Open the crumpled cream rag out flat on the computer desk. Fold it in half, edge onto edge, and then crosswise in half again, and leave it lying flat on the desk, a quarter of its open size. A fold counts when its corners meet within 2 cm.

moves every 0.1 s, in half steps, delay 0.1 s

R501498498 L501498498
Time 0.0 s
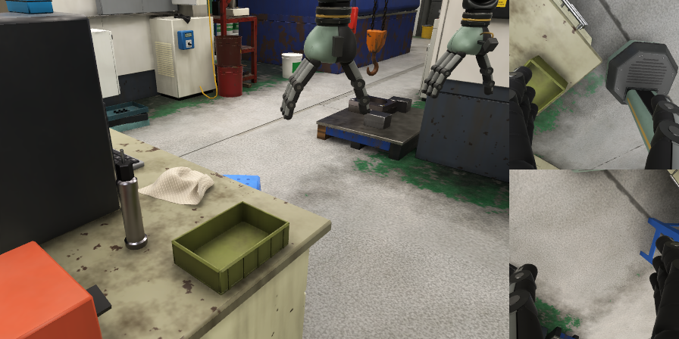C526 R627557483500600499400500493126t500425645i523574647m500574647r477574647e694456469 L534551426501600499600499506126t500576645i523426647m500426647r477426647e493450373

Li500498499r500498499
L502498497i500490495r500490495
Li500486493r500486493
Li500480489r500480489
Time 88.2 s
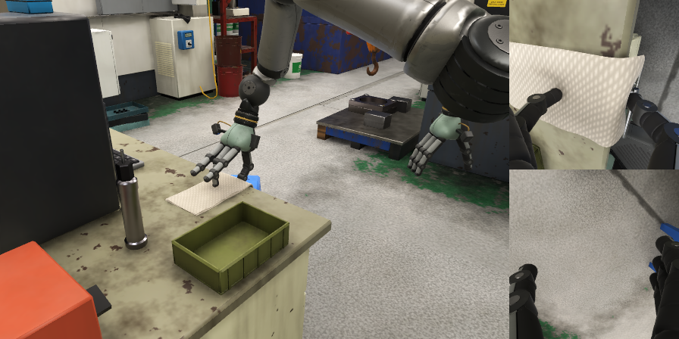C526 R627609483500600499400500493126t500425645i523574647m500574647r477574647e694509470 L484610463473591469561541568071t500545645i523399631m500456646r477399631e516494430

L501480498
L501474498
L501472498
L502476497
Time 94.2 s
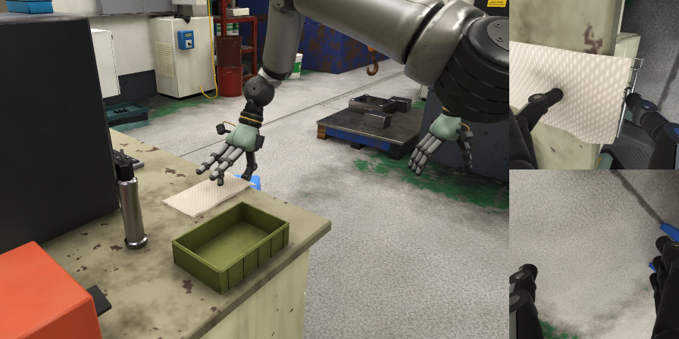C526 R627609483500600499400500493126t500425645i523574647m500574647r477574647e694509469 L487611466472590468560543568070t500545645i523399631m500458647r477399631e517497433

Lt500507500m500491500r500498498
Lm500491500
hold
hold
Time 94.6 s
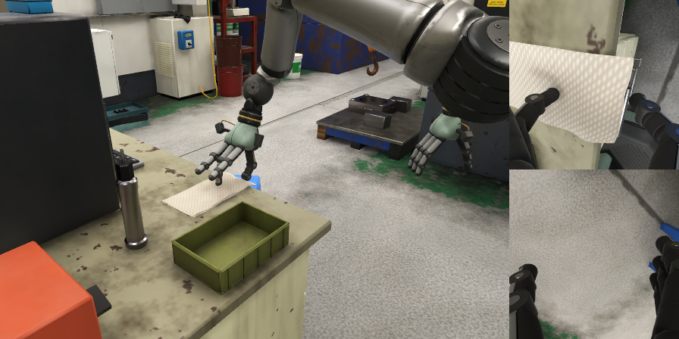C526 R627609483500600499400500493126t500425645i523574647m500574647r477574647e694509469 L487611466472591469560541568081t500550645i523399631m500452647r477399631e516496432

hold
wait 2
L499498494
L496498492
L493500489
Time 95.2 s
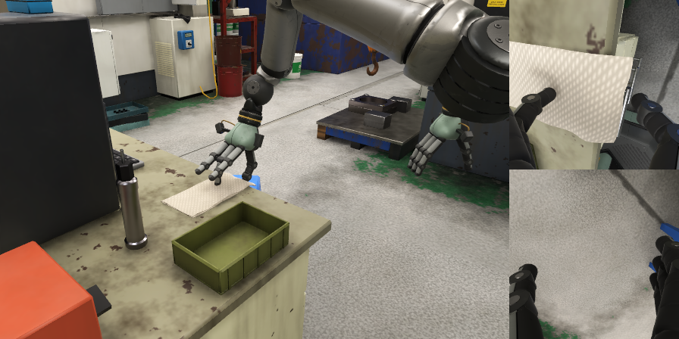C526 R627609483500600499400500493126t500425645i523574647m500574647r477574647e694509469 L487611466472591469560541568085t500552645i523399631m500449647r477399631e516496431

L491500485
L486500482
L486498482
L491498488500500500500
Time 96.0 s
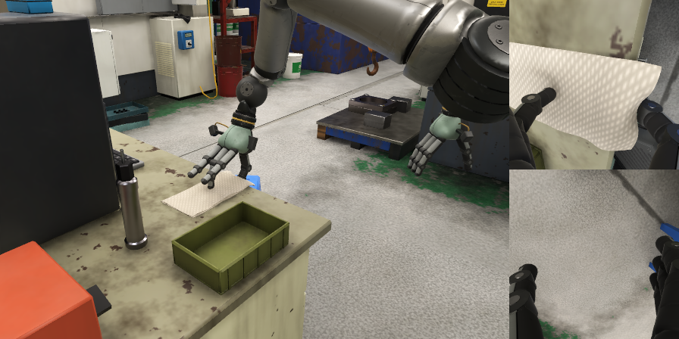C526 R627609483500600499400500493126t500425645i523574647m500574647r477574647e694509469 L483611462473591469560541568085t500552645i523399631m500449647r477399631e514495428

L504468501
L504470501t500500501i500498498m500501500
L504474501t500494500i500499499m500510500r500499499
L503484500t500502500i500498498m500501500r500497498
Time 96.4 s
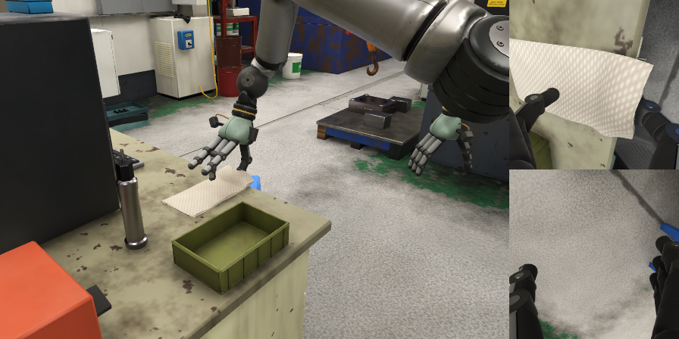C526 R627609483500600499400500493126t500425645i523574647m500574647r477574647e694509469 L483605462473591469560541568078t500548645i523400631m500453647r477400631e514492427

Lt500501500m500502500
L501496498t500501500i500496496m500497500
hold
Lt500499500i500497497m500502500
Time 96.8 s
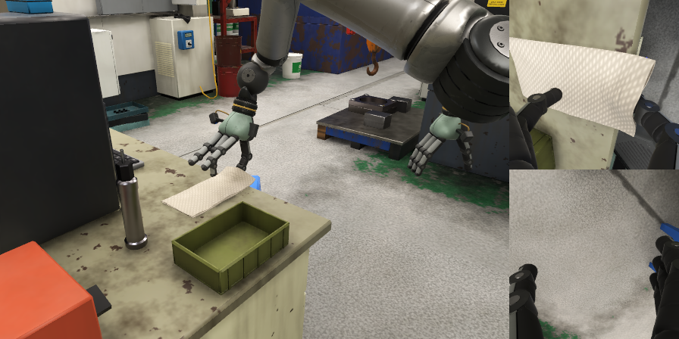C526 R627609483500600499400500493126t500425645i523574647m500574647r477574647e694509469 L484603463473591469560541568075t500548645i523400632m500456647r477398630e514491426

L504498501t500495500m500505500
L506498502
L506500502m500505500
L504500501t500496500m500505500
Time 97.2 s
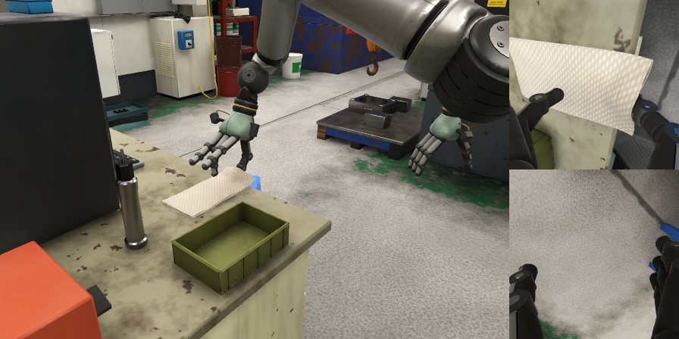C526 R627609483500600499400500493126t500425645i523574647m500574647r477574647e694509469 L484603463473591469560541568069t500545645i523401632m500459647r477397629e515491427

L506498502t500496500m500505500
L506498502t500495500m500505500
L506500502t500495500m500505500
L506500502t500495500m500505500
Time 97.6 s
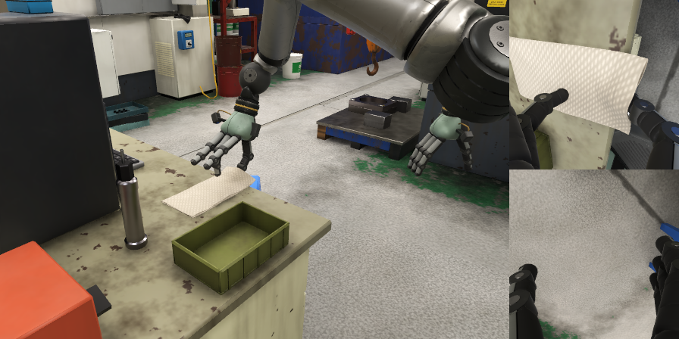C526 R627609483500600499400500493126t500425645i523574647m500574647r477574647e694509470 L485603464473591469560541568060t500541645i523401632m500464647r477397629e515491428

L506498502t500495500m500505500
L505498504t500495500m500505500
L505498504t500495500m500506500
L506498502499500502500t500495500m500506500
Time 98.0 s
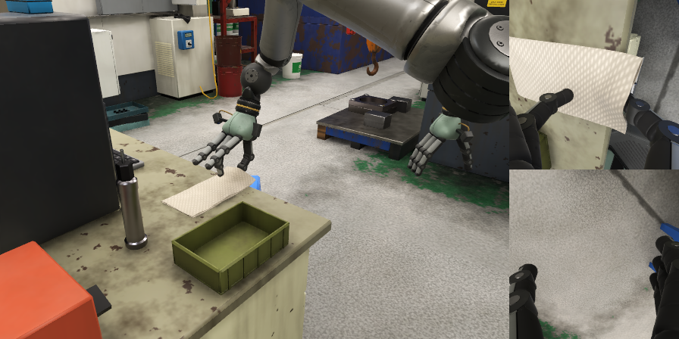C526 R627609483500600499400500493126t500425645i523574647m500574647r477574647e694509470 L486604465473591469560541568049t500536645i523401632m500470647r477397629e516492429

L506498502t500495500m500506500
L506500502t500495500m500506500
L504500501t500495500m500506500
L504498501t500495500m500506500
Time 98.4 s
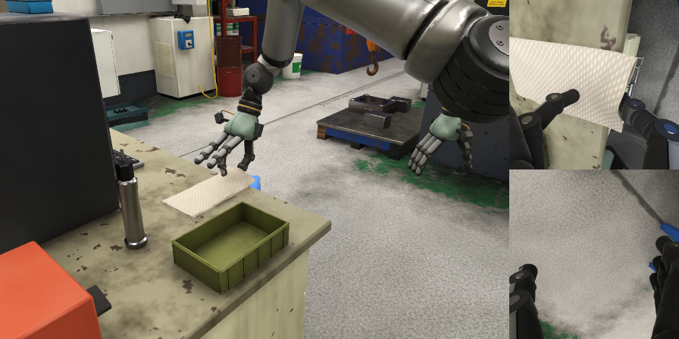C526 R627609483500600499400500493126t500425645i523574647m500574647r477574647e694509470 L486604466472591468560542568037t500531645i523401632m500477647r477397629e517492430

L506498502t500494500m500506500
L506500502t500494500m500506500
L506500502t500495500m500506500
L505498504t500495500m500506500
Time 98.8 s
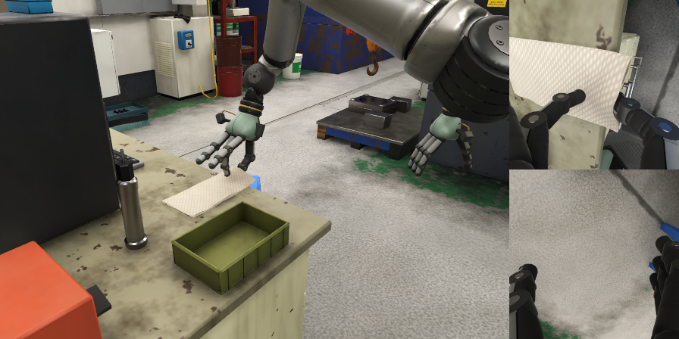C526 R627609483500600499400500493126t500425645i523574647m500574647r477574647e694509469 L487604466472591468560542568024t500525645i523401632m500484647r477397629e517492431

L505498504t500495500m500506500
L504498501t500495500m500506500
L504500501t500495500m500506500
L506500502t500495500m500506500
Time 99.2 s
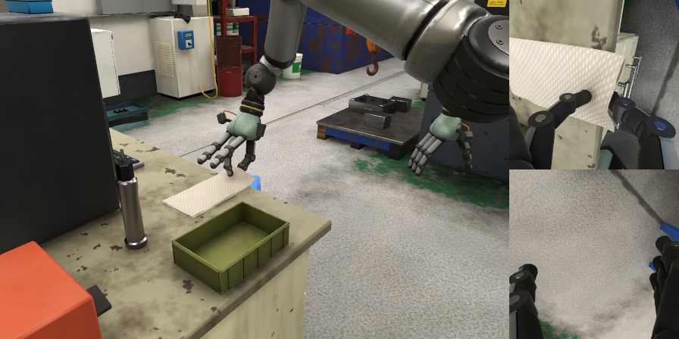C526 R627609483500600499400500493126t500425645i523574647m500574647r477574647e694509469 L488605467472591468560542568012t500520645i523401632m500490647r477397629e518492432

L506498502t500495500m500506500
L506498502t500495500m500506499
L506498502t500494500
L506500502t500494500
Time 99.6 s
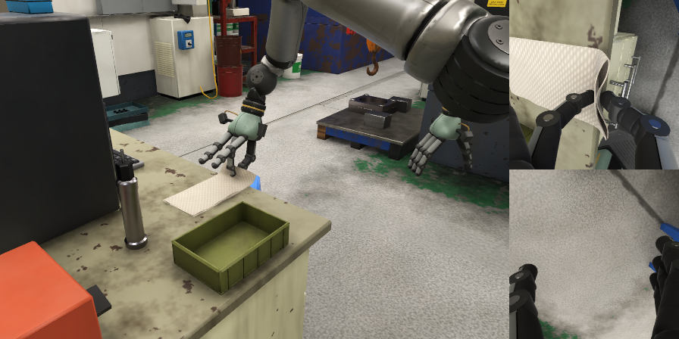C526 R627609483500600499400500493126t500425645i523574647m500574647r477574647e694509469 L489605468472591468560542568002t500515645i523401632m500496648r477397629e519493432

Lt500493499m500503499
Lt500488495i500498498m500519491r500502502
Lt500479489i500501501m500533479r500506505
Lt500471483i500504503m500543468
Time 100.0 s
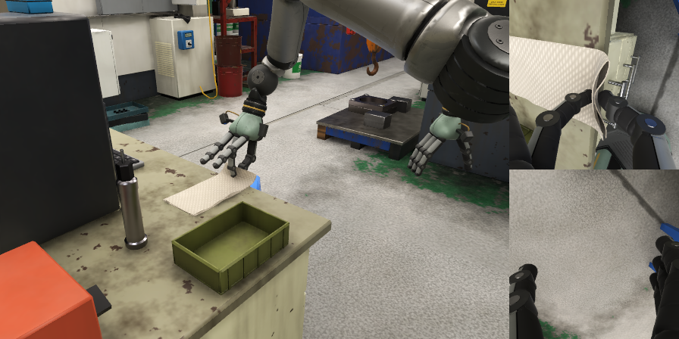C526 R627609483500600499400500493126t500425645i523574647m500574647r477574647e694509469 L489605469472591468560542568001t500513646i523401632m500494648r477398629e519493433

Lt500472483i500506504r500506505
L500494497i500506505r500506505
L495482493505500497500i500507504r500507505
L491466485510500490500i500507504r500507505
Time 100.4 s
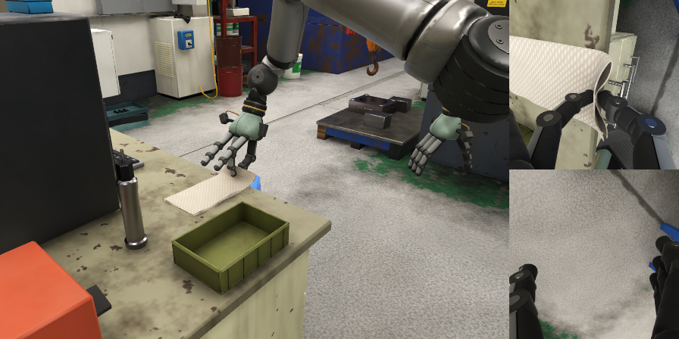C526 R627609483500600499400500493126t500425645i523574647m500574647r477574647e694509469 L489605469472591468560542568000t500512646i523407637m500495648r477404635e519493433

L484452478517500485500i500507504r500507504
L479448471519500482500i500507504r500507504e445480408
L470450464520500480500i500507504r500506503
L463454456520500480500i500506503r500506503
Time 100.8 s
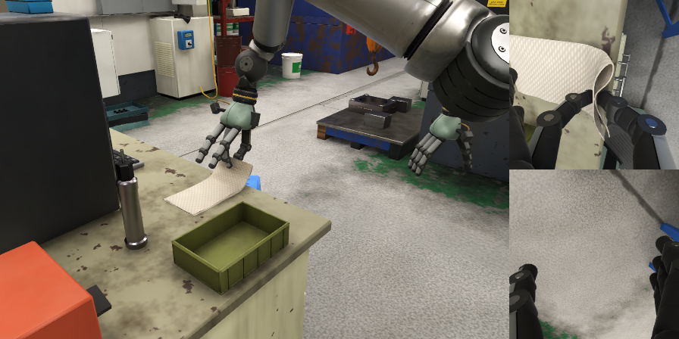C526 R627609483500600499400500493126t500425645i523574647m500574647r477574647e694509470 L486596465481596479564528572000t500513646i523415642m500495648r477413641e510487417

L461460452519500482500i500504502r500506503
L463464453521500483500i500503501r500505502
L471472462515500487500r500504502e478512427
L481480472510500490500e496494459
